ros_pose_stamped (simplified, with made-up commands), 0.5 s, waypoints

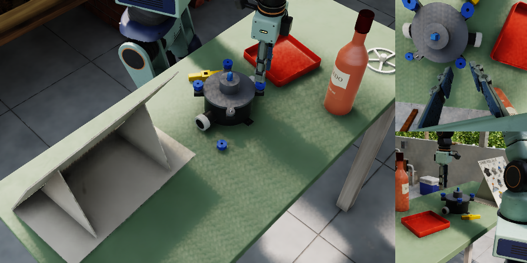R 416 -300 147, 1 -1 -100, 2 100 -1, 39. Camera 590 -1219 992, -23 60 -77, 93 36 0
pose: {position: {x: 0.4159, y: -0.3003, z: 0.1471}, orientation: {x: 0.011, y: 1.000, z: -0.004, w: 0.003}}
gripper: {position: 0.0394}

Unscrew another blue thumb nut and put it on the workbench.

pose: {position: {x: 0.4154, y: -0.3006, z: 0.1071}, orientation: {x: 0.010, y: 1.000, z: -0.004, w: 0.003}}
